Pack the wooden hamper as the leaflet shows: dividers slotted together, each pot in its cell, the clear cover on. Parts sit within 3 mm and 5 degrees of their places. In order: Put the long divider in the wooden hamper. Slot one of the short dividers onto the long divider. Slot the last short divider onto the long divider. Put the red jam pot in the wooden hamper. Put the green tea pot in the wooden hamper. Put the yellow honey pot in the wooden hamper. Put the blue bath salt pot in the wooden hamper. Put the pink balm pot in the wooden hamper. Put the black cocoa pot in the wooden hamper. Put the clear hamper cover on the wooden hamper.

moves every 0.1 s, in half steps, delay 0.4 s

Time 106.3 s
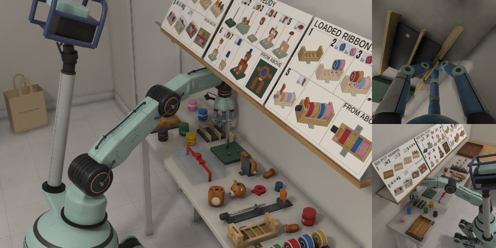C528 R542748714500600500592500539000t500490646i506504645m495504646e479688655

R492478543495508464500
R483484558511512457500
R474486559529510456500
R458480554542504466500
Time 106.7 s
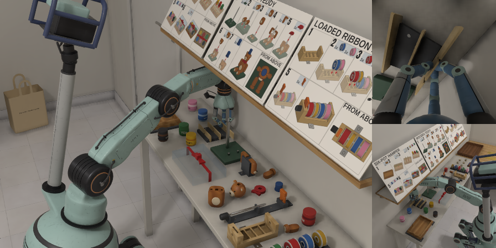C528 R542745714502600499592498538000t500491646i505505645m495505645e478688655

R442472546546498478500
R428462531540490490500
R415456523530482500500
R407464519516482505500
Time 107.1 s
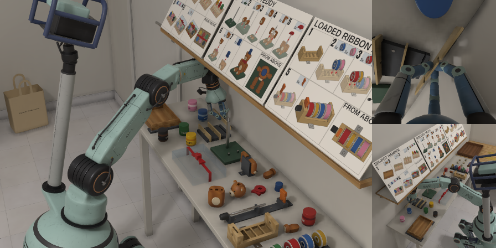C528 R540741726531595506590469530000t500491646i505505645m495505645e467675654

R402480518504484509500
R398492521496488515500
R398500521490492517500
R398504521488494517500
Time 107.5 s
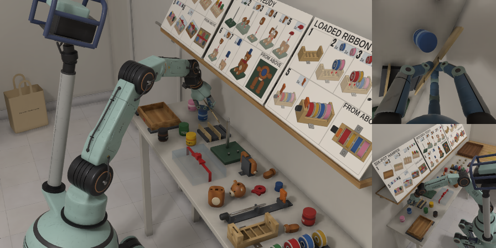C528 R523732735537585536585453524000t500491646i505505645m495505645e454656640

R398504521486496518500
R398504521484500512500
R400504520481504504500
R412506518479504496500
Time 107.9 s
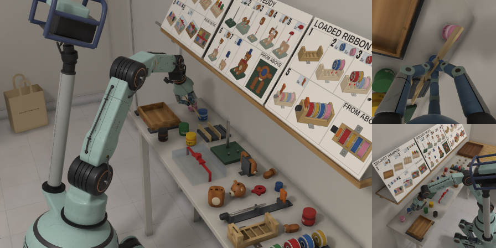C528 R503731739527589536586461532000t500491646i505505645m495505645e450654640

R428508516479504488500
R447514512483504490500
R466516508488502491500
R485510504
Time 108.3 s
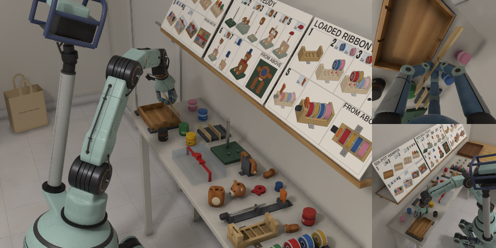C528 R478732743521595523589472536000t500491646i505505645m495505645e443656647

R496504501
hold
hold
hold
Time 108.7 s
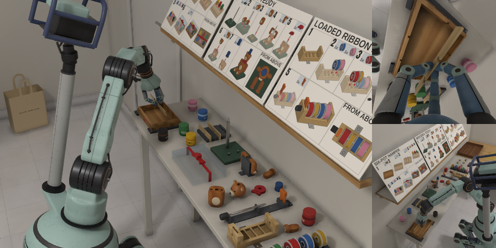C528 R469734745528595513588469537000t500491646i505505645m495505645e440658652

R503504500500500503500
R503508500498500504500
R503512500498500504500
R503512500
R503510500
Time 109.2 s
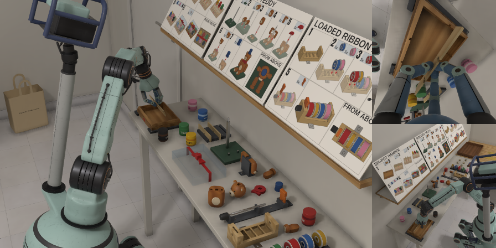C528 R468735745528595513587469537000t500491646i505505645m495505645e440658653

R500510500
R500512500
R500510500500500503500
R500508500
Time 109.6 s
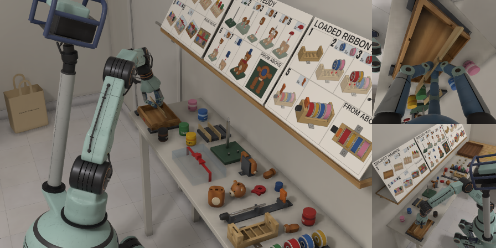C528 R469737745526596512588471538000t500491646i505505645m495505645e440659654

R500508500500500503500
R500506500
R500504500498500504500
R500502500496500505500
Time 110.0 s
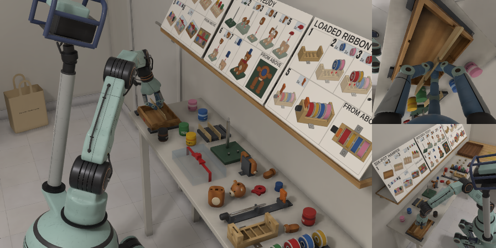C528 R469740745525596511588473538000t500491646i505505645m495505645e441660655

R500502500498500507500
R502504499497500510500
R504504499494500512500
R506506501492500516500
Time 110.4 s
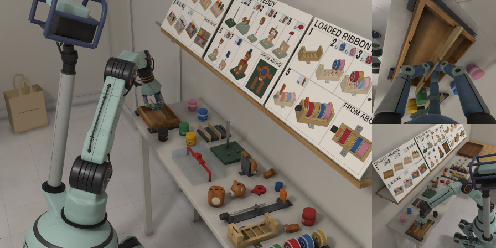C528 R469741745523597511589474538000t500491646i505505645m495505645e441660655

R505504504494500515500
R504502505495500514500
R502502506495500514500
R504504505495500514500
